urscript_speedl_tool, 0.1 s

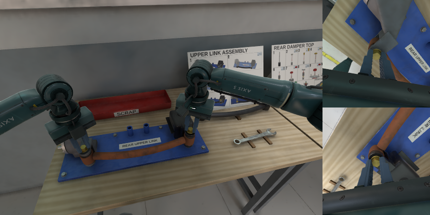R 104 407 392, 0 100 0, -93 0 37, 16. L -247 409 313, 0 100 -1, 71 0 71, 16. Base. Head -11 39. Camera 537, 0 63 78, 100 0 0

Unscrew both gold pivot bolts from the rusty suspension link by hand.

speedl(in_tool([0.000, 0.000, 0.000, 0.00, 0.00, -2.21]), a=5) # right
rq_move(255) # right
speedl(in_tool([0.000, 0.000, 0.000, -0.01, 0.01, -2.22]), a=5) # left
rq_move(255) # left
set_base([0.000, 0.000, 0.00])
set_head([0.00, 0.00])
